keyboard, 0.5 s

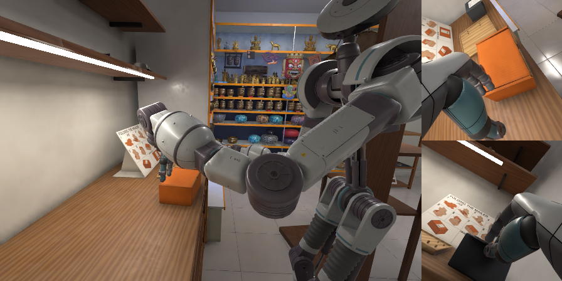R -36 399 1412, -88 45 -13, -44 -89 -7, 2, tips 22 49 153, 30 71 154, 6 72 155. L -175 312 755, 0 99 -17, 4 -17 -98, 69, tips 21 -13 153, 30 -102 155, 6 -103 155. Base. Camera 1316, 1 22 98, 100 -3 0

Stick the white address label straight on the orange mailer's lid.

R> x2 thumb 1 14 -6 index -1 -11 -4 middle 0 -8 -3 L> x1
